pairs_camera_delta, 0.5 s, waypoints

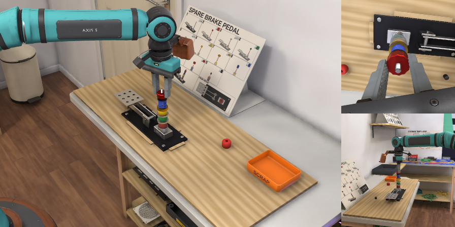R -27 -69 1326, 2 82 57, -83 -31 47, 31. Camera 887, -1 -82 -57

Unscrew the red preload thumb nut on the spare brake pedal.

position x=+0 y=+0 z=+0 rotation rx=-0.6 ry=-60.1 rz=-41.1 grip=-8
